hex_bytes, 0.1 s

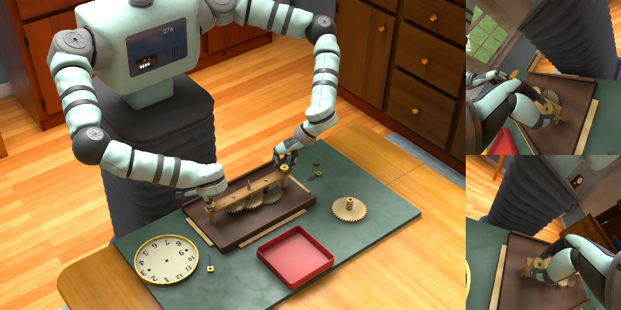R -97 1160 1206, 1 100 0, 3 0 100, 10, tips 15 24 104, 14 56 106, 5 37 53. L 112 1161 1355, 1 100 1, 99 -1 17, 11, tips 12 -23 104, 12 -56 105, 5 -38 52. Base. Camera 1264, -2 63 77, 100 3 0

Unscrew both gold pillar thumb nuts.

7FA7FF7FF8087FA566FFF8008008008008008008008008007FE8078017FC7F9572FFF800800800800800800800800800800800800
